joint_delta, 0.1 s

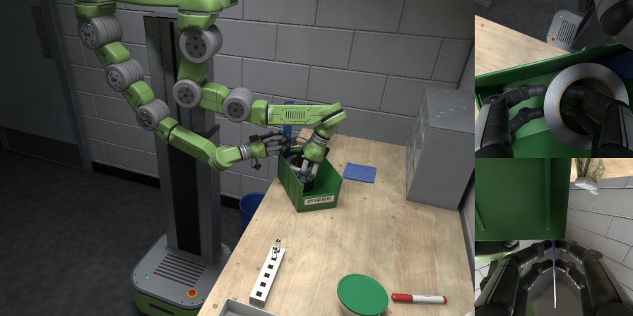R joints -85 29 -2 49 -80 60 -47, -41 468 168, -64 75 17, -77 -64 -6, 2, tips 18 -9 146, 18 8 146, -18 9 146, -18 -9 146. L joints 98 -15 81 30 118 150 39, 28 550 76, 5 -30 -95, -94 -32 6, 25, tips 19 23 130, 18 -18 132, -18 -20 130, -18 17 131. Torso joints 832. Camera 1104 737 794, -79 -32 -52, -38 93 1

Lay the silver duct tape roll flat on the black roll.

R500498501502500500501521t500487501i500514500m500514500r500487500 L500498502500500500499514t500506501i500490499m500494500r500513499
